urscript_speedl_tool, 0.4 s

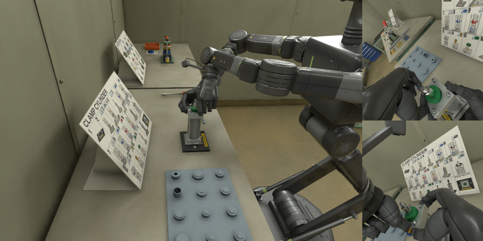R 64 468 843, 8 34 -94, -100 0 -9, 52, tips 15 12 124, 24 79 126, 7 79 125, -10 43 56, -22 42 51. L 92 464 801, 0 100 0, 19 0 98, 2, tips 18 -35 106, 19 -60 107, 6 -44 70, -9 -40 62, -22 -39 56. Base. Camera 614, 1 53 85, 100 -2 0

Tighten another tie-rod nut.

speedl(in_tool([0.000, 0.000, 0.000, 0.00, 0.00, 0.00]), a=5) # right
rq_move(157) # right
set_thumb([0.000, 0.000, 0.000]) # right
set_index([0.000, 0.000, 0.000]) # right
set_middle([0.000, 0.000, 0.000]) # right
set_ring([0.000, 0.000, 0.000]) # right
set_little([0.000, 0.000, 0.000]) # right
speedl(in_tool([0.001, -0.001, 0.001, 0.00, 0.00, -0.03]), a=5) # left
rq_move(255) # left
set_thumb([0.000, -0.008, -0.003]) # left
set_index([0.000, 0.005, 0.000]) # left
set_middle([0.000, 0.000, 0.007]) # left
set_ring([0.000, 0.000, 0.007]) # left
set_little([0.001, 0.000, 0.009]) # left
set_base([0.000, 0.000, 0.000])
